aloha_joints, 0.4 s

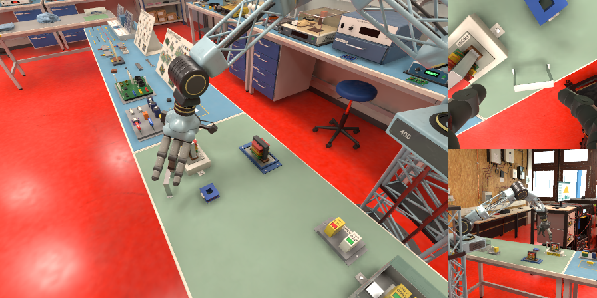R joints 44 55 47 84 -53 47 -48, 867 -223 149, 24 -6 -97, 39 92 4, 99, tips 0 -62 176, 30 119 162, 0 60 178, -30 125 157. Torso joints 567. Base. Camera 826 325 653, -15 -72 -68, -97 23 -3
[0.765, 0.957, 0.820, 1.473, -0.918, 0.827, -0.837, 0.65, 0.000, -0.062, 0.176, 0.030, 0.119, 0.162, 0.000, 0.060, 0.178, -0.030, 0.125, 0.157, 0.567, 0.000, 0.000, 0.000]

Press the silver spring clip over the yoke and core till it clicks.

[0.627, 1.151, 0.843, 1.081, -0.826, 1.171, -1.159, 0.65, 0.000, -0.062, 0.176, 0.030, 0.124, 0.157, 0.000, 0.061, 0.179, -0.030, 0.124, 0.157, 0.567, 0.000, 0.000, 0.000]
